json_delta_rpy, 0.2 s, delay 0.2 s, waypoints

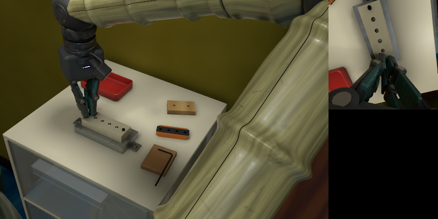R 507 99 935, 0 -1 -100, -83 55 -1, 5. Camera 15 -325 1446, 71 33 -63, 47 -88 7

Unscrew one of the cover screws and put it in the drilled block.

{"arm": {"position": {"x": -14.2, "y": 1.0, "z": -2.0}, "rotation": {"roll": 0.9, "pitch": 0.7, "yaw": 54.4}, "grip": 0.00}}
